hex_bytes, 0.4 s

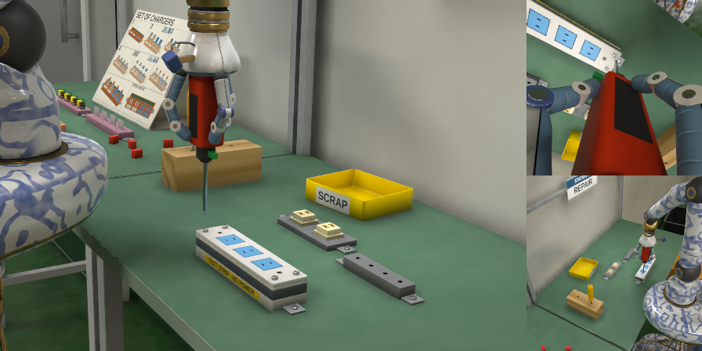R -76 271 1129, -1 100 0, -52 -1 86, 38, tips 0 -24 144, 26 13 145, -25 12 145. Base. Camera 467, 1 28 96, 100 -3 0

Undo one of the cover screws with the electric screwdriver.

8037DE8B8800800800D5C800800800800800800800800800800800800
